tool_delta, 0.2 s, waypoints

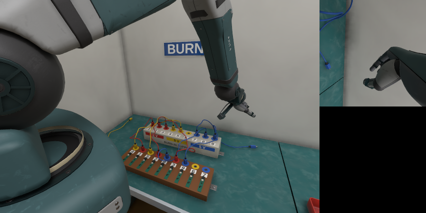R 370 311 610, 76 64 -4, 6 -1 100, 14, tips 15 26 124, 15 67 125, 7 43 74. Base. Camera 508, -2 39 92, 100 6 0

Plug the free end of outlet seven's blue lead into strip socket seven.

R482494548503495502499t500500500i500500500m500500500 B500500500
